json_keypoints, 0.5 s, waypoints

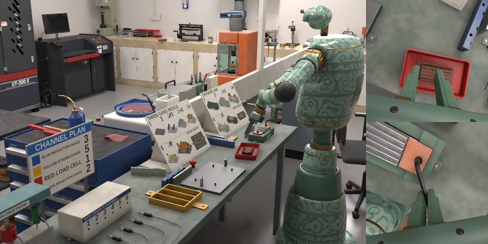R 309 -110 884, 0 -1 -100, 63 -77 1, 5. L 318 332 943, 41 8 -91, 20 -98 0, 26. Base. Camera -454 2411 1669, 47 -83 -29, -87 -49 -1
{"right": {"points": [308.8, -108.0, 1003.8, 301.0, -99.9, 883.7, 317.0, -119.4, 884.0]}, "left": {"points": [268.4, 321.7, 1051.7, 322.1, 309.1, 942.7, 312.9, 354.4, 942.7]}, "base": [0.0, 0.0, 0.000]}

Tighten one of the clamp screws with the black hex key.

{"right": {"points": [300.3, -89.2, 1004.2, 296.6, -80.7, 884.1, 302.4, -99.8, 884.2]}, "left": {"points": [268.5, 321.9, 1051.6, 322.2, 309.3, 942.5, 313.0, 354.7, 942.6]}}
